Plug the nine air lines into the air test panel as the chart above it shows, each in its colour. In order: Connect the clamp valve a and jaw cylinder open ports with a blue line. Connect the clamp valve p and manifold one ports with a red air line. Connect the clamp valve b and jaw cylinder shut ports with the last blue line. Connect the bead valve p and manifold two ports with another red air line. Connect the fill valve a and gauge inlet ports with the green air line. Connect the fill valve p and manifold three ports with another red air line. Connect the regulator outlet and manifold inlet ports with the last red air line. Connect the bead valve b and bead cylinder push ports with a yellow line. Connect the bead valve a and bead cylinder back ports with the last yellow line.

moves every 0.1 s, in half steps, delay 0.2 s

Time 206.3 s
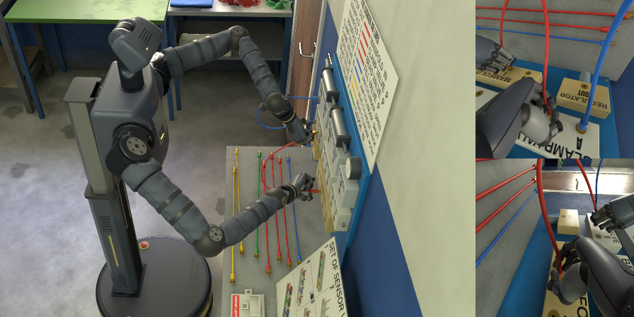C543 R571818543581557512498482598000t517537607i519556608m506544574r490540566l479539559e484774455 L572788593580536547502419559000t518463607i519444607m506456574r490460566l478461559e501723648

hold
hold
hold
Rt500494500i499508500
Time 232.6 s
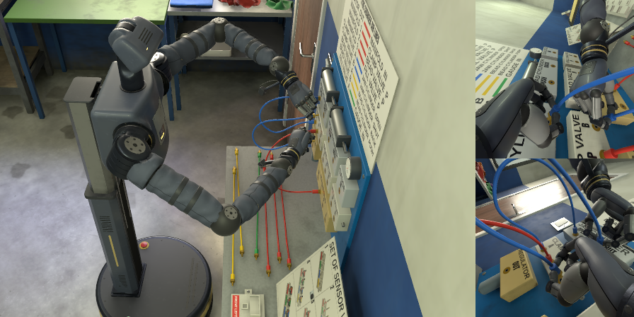C543 R568788581566553554499430571002t518534606i519558607m507545562r490543556l478542551e494771472 L568760579566570474501534594002t518466606i519442608m507455563r490457555l478458551e484727671

hold
R505502504501492507500 L507502499501502507500
R513504506502486512500 L513504499501506513500
R518502499501490509500t501509496 L515502500
R513502499t501508496 L513502501t501491497i501510493
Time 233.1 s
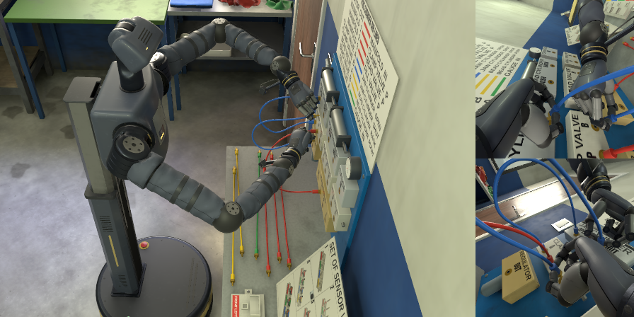C543 R569789581561555557498429570002t518534606i519558607m507545562r490543556l478542551e499762472 L569761579562573473501534594002t518466606i519442608m507455563r490457555l478458551e486729670

R509498499 L509496499t501492497i501509494
R507496499 L505496498
R507498499 L507498499
R509500499 L511500500
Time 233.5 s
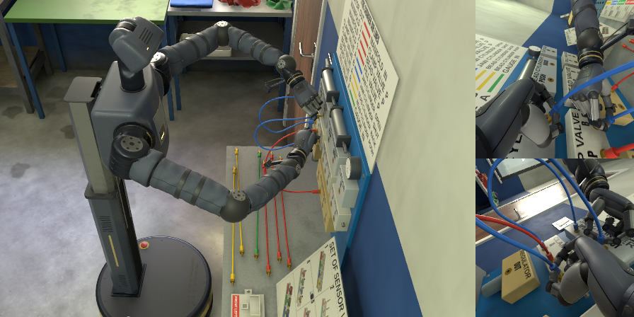C543 R572789581559556558498429570002t518534606i519558607m507545562r490543556l478542551e501758474 L572761579561574472502534594002t518466606i518442608m507455563r490457555l478458551e487730669

R509500499 L510498502
R507498499 L510496502t500491496i502510493
R504498500500504496500t501507497i501493496 L510498502501496494500t500489496i502511493
R504498500500510489500t501508496i502492495 L509498504499494487500t500488495i503512492
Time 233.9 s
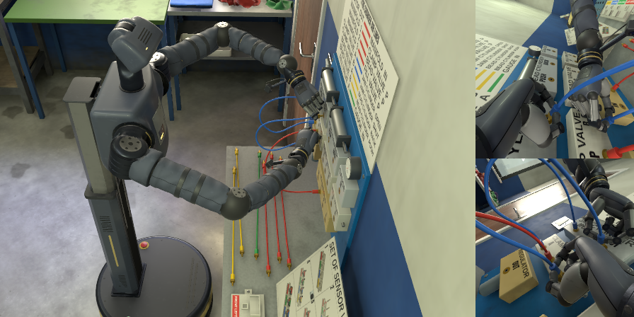C543 R573788581559556558498429571002t518534606i519558607m507545562r490543556l478542551e501757475 L573760579561574472502534594003t519466606i518442607m507455563r490457555l478458551e488730668

R503500497500514485500t500507497i501493496 L509496504499492482500t500486493i503514491
R503498497500516485500 L508496506499492482500t500485492i503515490
R503498497501514487500t499506497i500494496 L507496505500494485500t500484492
R503498497501512487500t500508496i502492495 L504494506499494487500i503516489
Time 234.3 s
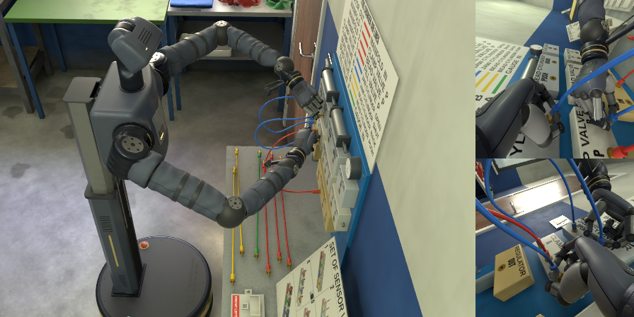C543 R573788581569550553497429571003t519534606i518558607m507545562r490543556l478542551e496769474 L574760579570567475501534594003t520466606i519442607m507455563r490457555l478458551e486729670

R503498497500512489500t500510495i502490494 L505494504499494487500
R503498497500510489500t500512494i503488493 L504496502499496487500
R503500497501506494500i502489494
Rt499513494i501488493 L505496504
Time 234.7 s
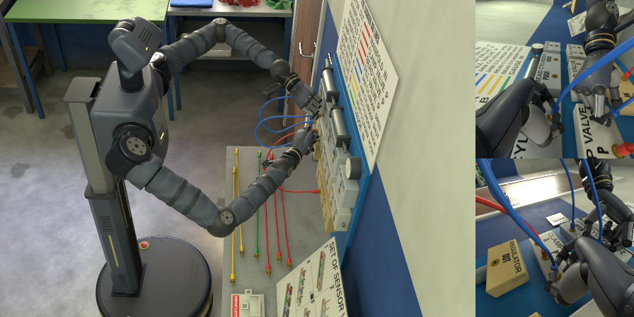C543 R574787580577544547498429571003t520534606i520558607m507545562r490543556l478542551e490781477 L574759579576560477502534594003t519466606i519442607m507455563r490457555l478458551e485727670

Rt500515492i497488492
Rt501516491i500486490
Rt501517491i500485490
hold
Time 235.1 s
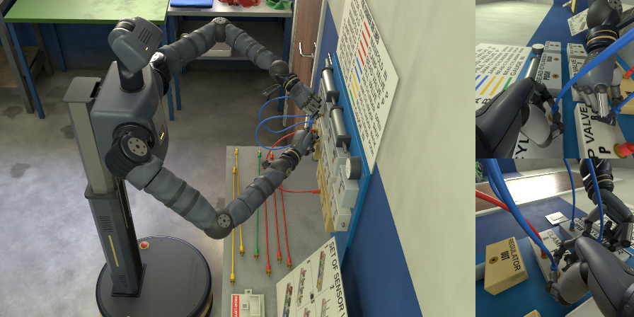C543 R574787580577543546497429571003t519534607i518558607m507545562r490543556l478542551e489783478 L574759579577560477502534594003t519466607i519442607m507455563r490457555l478458551e485727670

Rt501516491i503485491
hold
hold
Lt500485492i503515490
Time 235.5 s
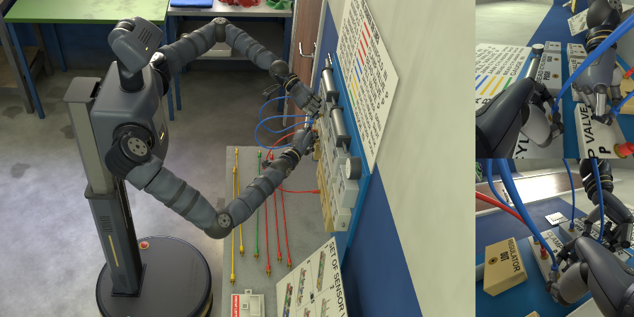C543 R574787580577543546497429571003t519534607i519558607m507545562r490543556l478542551e489783478 L574759579577560477502534594003t519466607i519442607m507455563r490457555l478458551e485727670

hold
hold
hold
hold
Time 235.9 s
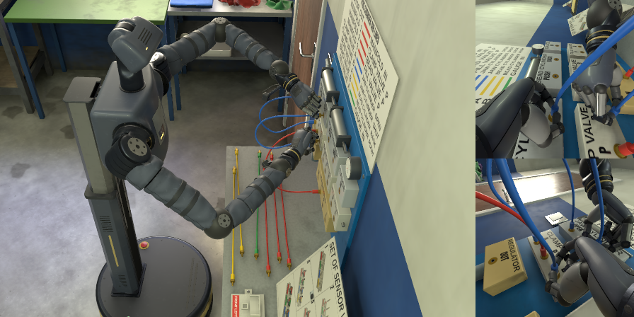C543 R574787580577543546497429571003t519534607i519558607m507545562r490543556l478542551e489783478 L574759579577560477502534594003t519466607i518442607m507455563r490457555l478458551e485727670

R509502499
R513502499 L507500503
R518502499 L510500502
R515504500 L514500504
L514500504
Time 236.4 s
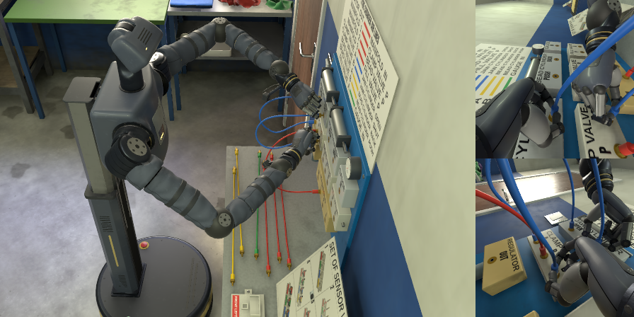C543 R575787580577543546497429571003t520534606i519558607m507545562r490543556l478542551e490781478 L574759579577560477502534594003t519466607i518442607m507455563r490457555l478458551e485727670

R513504499 L514500504
Rt499517490
Lt499484491
hold
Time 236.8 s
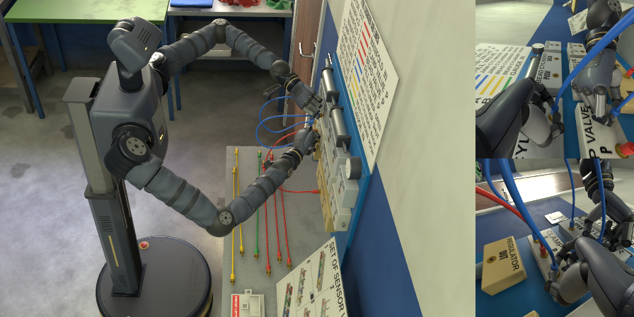C543 R576787580577543546497429571003t521534606i519558607m507545562r490543556l478542551e491781478 L575759579577560477502534594003t520466607i518442607m507455563r490457555l478458551e486728670

hold
hold
hold
hold
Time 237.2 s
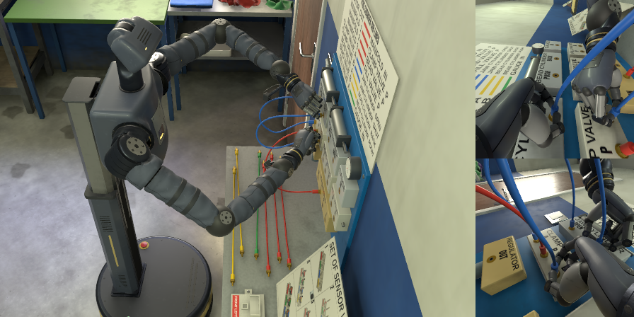C543 R576787580577543546497429571002t520534606i519558607m507545562r490543556l478542551e491781478 L575759579577560477502534594003t520466606i518442607m507455563r490457555l478458551e486728670

hold
R504502500 L504502500500500500500
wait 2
R504502500
R503502499 L503502499
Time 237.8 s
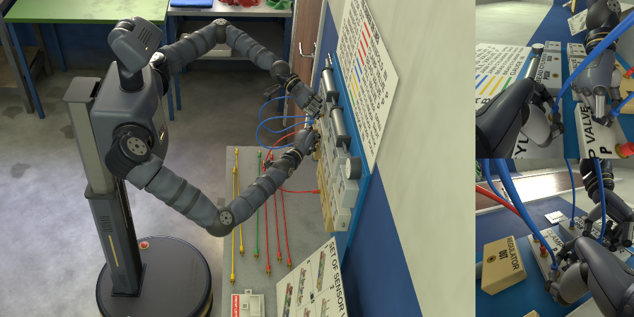C543 R576787580577543546497429571003t520534606i519558607m507545562r490543556l478542551e490781478 L575759579577560477502534594003t520466606i518442607m507455563r490457555l478458551e486728670

hold
hold
hold
hold
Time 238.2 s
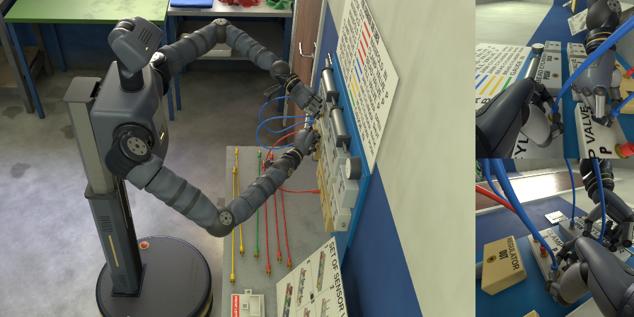C543 R576787580577543546497429571003t520534606i519558607m507545562r490543556l478542551e490781478 L575759579577559477502534594003t519466606i518442607m507455563r490457555l478458551e486727670

R503500499
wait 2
Lt498484491i503516490
Rt498511494i501489494 Lt498489495i502511494
Rt499503499i500497499 Lt500497499i501503499
Rt500499500i500501500 Lt501501500i500499500
R503502499t501497500i501502500 L503500499t501503500i500498500
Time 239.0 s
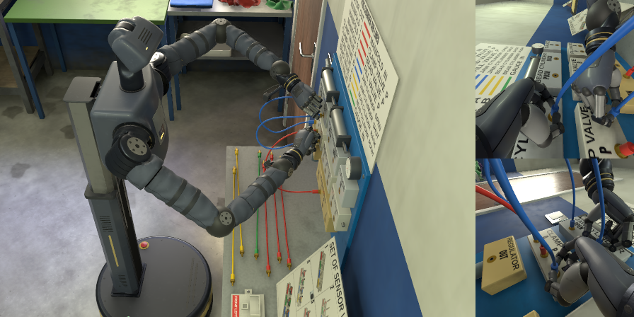C543 R576787580577543546497429571003t519534606i518558607m507545562r490543556l478542551e490781478 L575759579577560477502534594003t518466607i518442608m507455563r490457555l478458551e485727670

Rt501496501i501504500 Lt500504501i499496500
Ri500503500 Lt500504501
Rt500499500 Lt500502500
Rt499500499i499502500m500499504r500499504l500499503 Lt500500499i500498500m500501504r500502504l500501503
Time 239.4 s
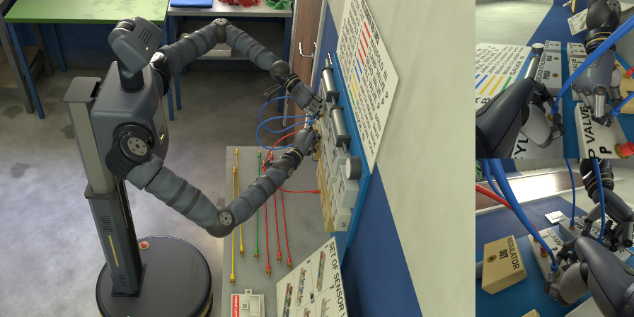C543 R576787579577543546498429571007t520531607i519561607m507545562r490543556l478542551e490781478 L575759579577560477502534594008t519470607i518439608m507455563r490457555l478458551e486727670

R495498502501500498500t498500499m500499506r500499503 L496500498501498498500t499499499m500502507
R483500504500504496500t498500500i499501500r500498507l501498506 L487500499499496493500m500502507r500502507l501502506
R473500502501508494500m500500506r500499504l500499503 L480498500498496490500m500501507r500500504l500501503
R472502499500506496500m500500506 L475496502499498493500t499500500r500500504
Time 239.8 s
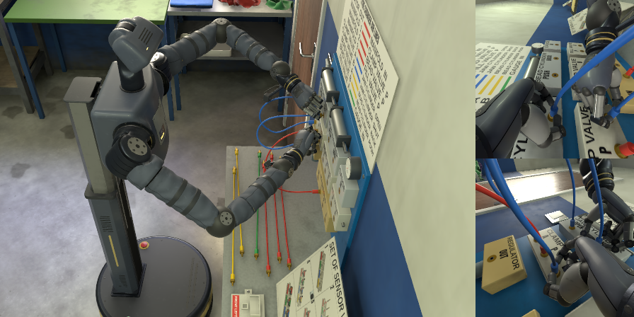C543 R576787580578543546497429571009t519530606i518563607m507544567r490542559l478541553e489784479 L575759579578559478501534594009t519470606i518437608m507456568r490458559l478459553e485723670

R477498499t499500500r500500502l500500502 L478496501l500500502
R487500501m500499503r500500502 L487502501l501501502
Rr500500502 L497502501502500501500m500500501r500500502l501501503
Rr500500502l501500502 Ll500500502
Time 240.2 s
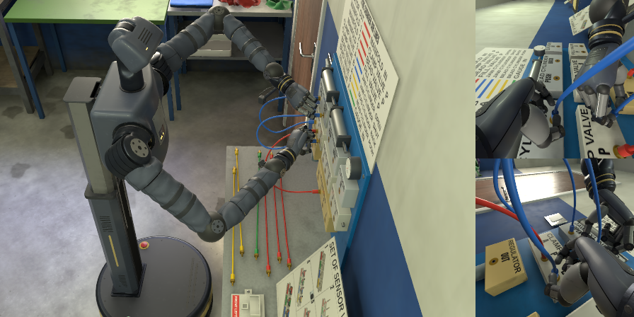C543 R570787580580541543498429571009t518530606i518563607m507544573r490541563l478540557e483791480 L570759579581555478502534594009t518470606i518436608m507457573r490459564l478460557e483712668

Rt500503500i500497500m500500501r500499502l501499502 Lt500497500i500503500r500501502
Rt500505500i500496500 Lt500495500i501505500
Ri500495500
Ri501495500 Li501505500
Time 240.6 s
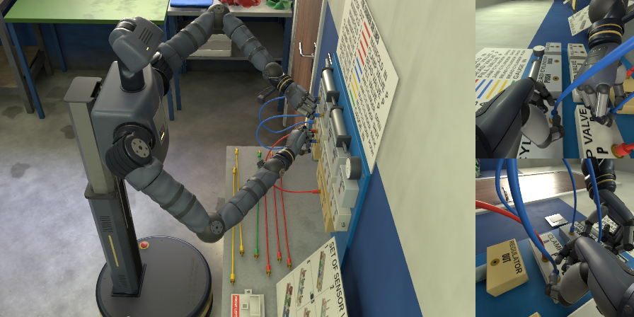C543 R570787580580541543498429571007t517531606i518562608m507543574r490540565l479539559e483791480 L570759580581555479502534594007t518469606i518438608m507457574r490459566l478461559e483711668

Rt500502500 Lt500498500i500503500
Ri500498500
Rt500502500 Lt500498500
Rt500499499i500499499 Lt500501499i500502499
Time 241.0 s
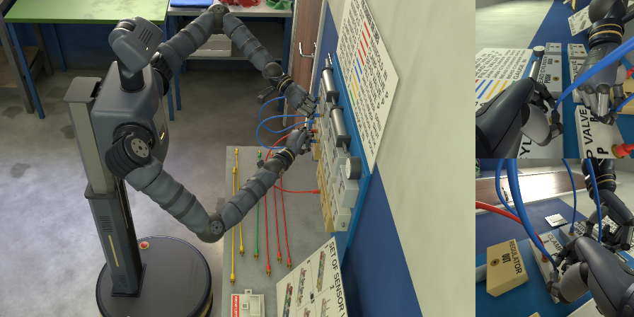C543 R570787580580541543498429571000t518535606i519557608m507543574r490540566l479539560e483791480 L570759580581555479502534594000t518465606i519443608m507457574r490460566l478461559e483711668

Rt500504497i501494497m500500498r500501498l500501498 Lt500497497i501506497m500500498r500500498l501500499
Rt500500499i500499500m499500500r500501500l500501500 Lt500500499i500501500m500499500r499500500l501500500
R500498500t501505498i501496498m500500498r500500499l500500499 Lt500496498i501503498m500500499r500500499l501500499
Rt501509496i502493496m500500497r500500497l500500497 Lt500492497i501506497m500500497r500500497l500500497
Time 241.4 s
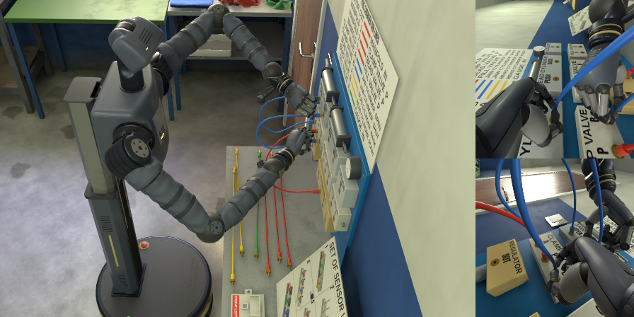C543 R570787580580541543498429571000t518536605i519555606m507543573r490540565l479539559e483791480 L570759580581555479502534594000t518464605i519446607m507457573r490460565l479461559e483711668

Rr500500497l501500497
R504500500m500500497r500500497 L507500499t500494498m500500497r500500497l501500497
R507500499t500506497i500494498m500500497r500500497l501501498 L513500501t500496498i501504498m500500497r500500497l501499498
R512500498t500505498i499495498m500500497l501501498 L520500504t500497499i501503499m500500497l501499498
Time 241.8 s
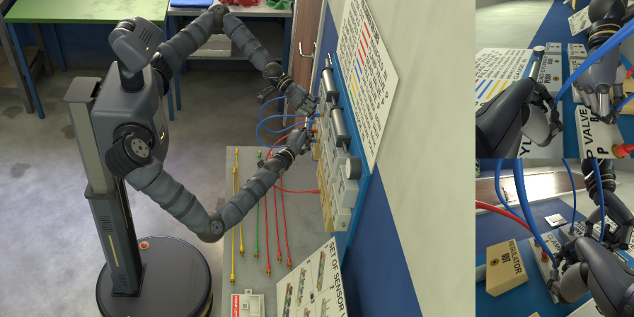C543 R570787580580541543498429571000t519537605i521554606m506543571r490541562l479539556e483791480 L570759579581555479502534594000t518462605i519446607m507457570r490460563l479461556e483712668

R518502499i499496499m500500497r500500497l500500498 L524502504m500500497r500500497l500500498
R521506496500502500500t499504499i499497499m500500497r500501497l500500498 L529504504t499498500m500500497r500500497l500500498
R527506494m500500497l500500498 L532504503t499497500r500499498
R530508496r500501498l500501498 Lt499496500m500499498r500499498l500499498
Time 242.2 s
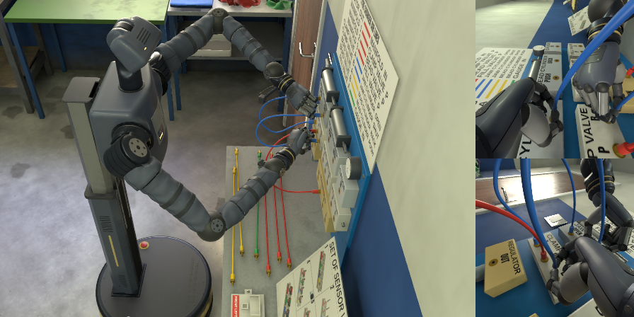C543 R571787580581540543497429571000t519537605i519554606m506543567r490540559l479540554e484789480 L571758580580555479502534594000t519463604i520446606m507457567r490460560l479460554e484719670

R534508497m500501498r500501498 Li500504499m500499498
R529506497t500505499i501496499l500501499 L521506502r499499498
Rr499501499l500501499 L519506502t499495499m500499498l500499499
R521504496t500506499i501495499m500501499r499501499 L517506501r499499499
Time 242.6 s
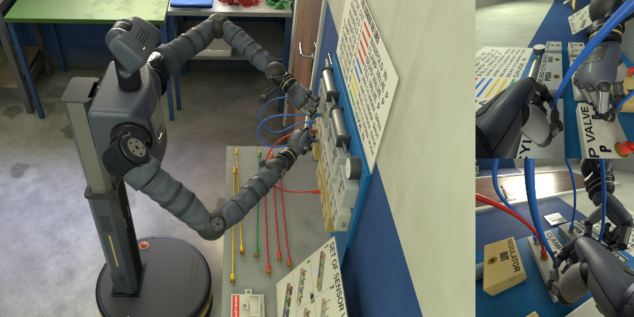C543 R572787580581540543497429571000t519537604i519554606m507544564r490542557l478541552e485788481 L572758580581555478502534594000t519462604i520446606m507456564r491459557l479459552e484723670

R515504496 L513504499
Rt499503500i499498500m500500501r500500501l500499501 Lt499498500i500502500m500501502r500500501l500500501
Rt499497502i499505501m500499507r500498506l501498503 Lt499504501i499495501m500501506r500501504l501502505
R517504496t499493503i498510502l501498507 Lt499508502i498490501m500502508r500502508
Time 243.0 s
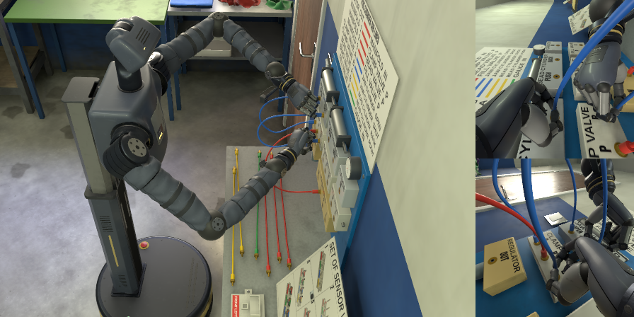C543 R572787580581540543498429571000t519537605i520554606m507545563r490543556l478542551e485789481 L572758580581555478502534594000t519462604i519446606m507455562r490458556l478458551e484719670

Rt499491503i499511502r500499508l501499505 Lt499509503i498489502m499500506l501502507
Rt498490504i499510502m500500502 L513504501t498509503i498490502
Rt496490503i499504500m500500505r500499503l500500502 Lt497509504i499496501m500500504r500500502
Rt496491503i499500500r500500502 Lt497509504i500499500m500500502r500500502
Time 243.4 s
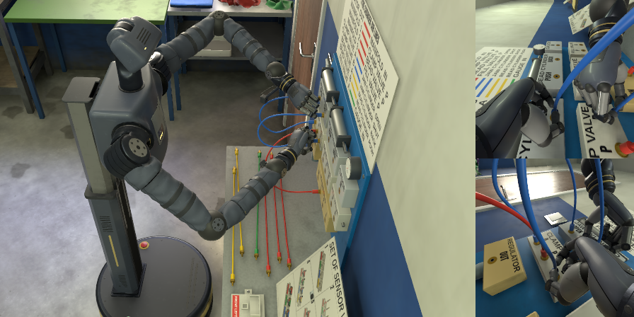C543 R573787580581540543498429571004t520534604i518564608m507544570r490540563l479540557e485789481 L573758580581555479502534594005t520466604i518436607m506456570r490460564l479461557e484719670

Rt495491503i500498500l500500502 Lt499502501i500501500m500500502
Rt496494503 Lt500498499m500500502
Rt500502500
Rt502504499 Lt501498499i500501500
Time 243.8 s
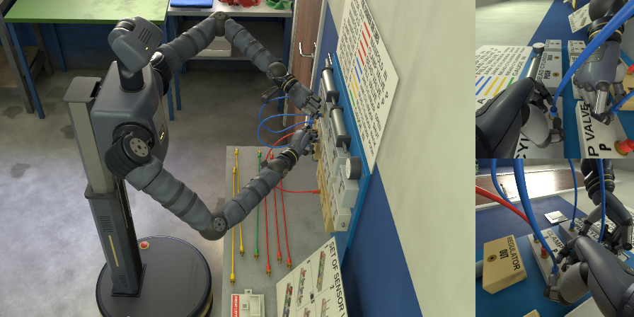C543 R575788579581541542498429571014t516525607i517565608m507544574r490540566l478539559e485788481 L574759580581555479501534594014t517474608i517434608m506456573r490460566l479461559e485720670

hold
Rt501502499 L500500500
Lt500499500
hold
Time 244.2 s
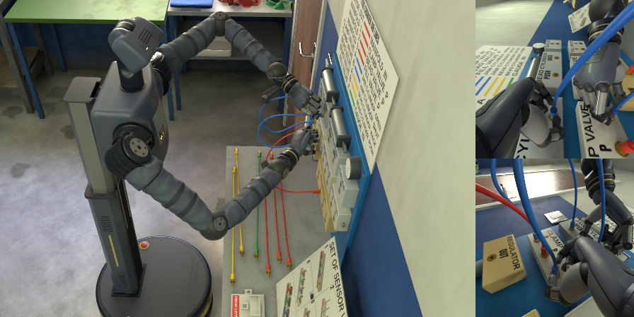C543 R574787579581540543498429571011t517528607i518565608m507544574r490540566l478540559e485788481 L574759580581555479502534594011t518472606i517435608m506457574r490460566l479461559e484720670

L500500500
hold
hold
hold
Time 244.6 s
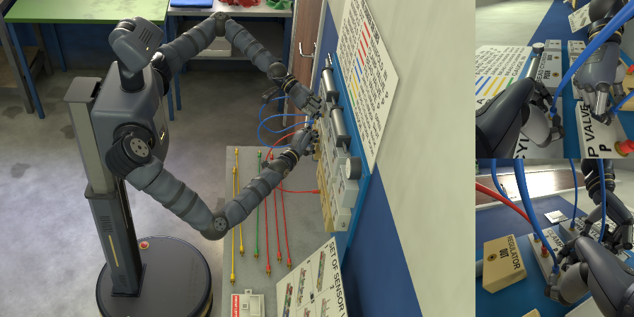C543 R574788579581540543498429571010t517529606i518565608m507544574r490540566l478540559e485788481 L574759580581555479502534594010t518471606i517435608m506457574r490460566l479461559e484720670

R478492490498506504500 L480486507496496505500e486444496
R458484475497512507500 L459472519490490509500e467412501
R457494449493520510500 L455460553485486515500e442456534
R468514427490526513500 L462466584482484523500
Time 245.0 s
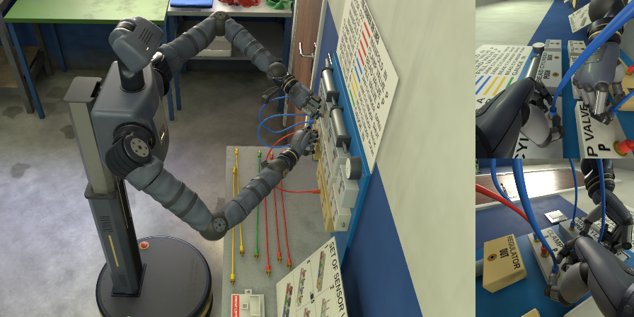C543 R572787578581543540501430571010t517529606i518565608m507544575r490540566l478540559e479795482 L572758581580557479499536593010t518471606i517435608m506457574r490460566l479461559e481711670

R483536419489530515500 L477474603480484526500
R493544416491532516500 L485484611480484526500
R493548414490532518500 L486504607483480523500e431542544
R489544415490532518500e449524506 L479520593490478522500e436510531
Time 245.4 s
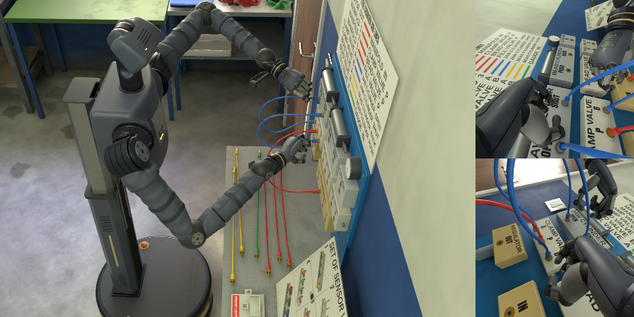C543 R566791562582552522522436574010t517529606i518565608m507544575r490541566l478540559e463807485 L564751599572566479482547586010t518471606i517435608m506457574r490460566l479461559e465721683

R485540418490534518500e465512489 L473540578497474523500e447506523
R487538425488534517500e478504480 L473560569501472522500e455516520
R489536439488530517500e483504488 L476572555505472518500e466526514
R489532450491528516500e488504493 L480576546509474515500e476532511
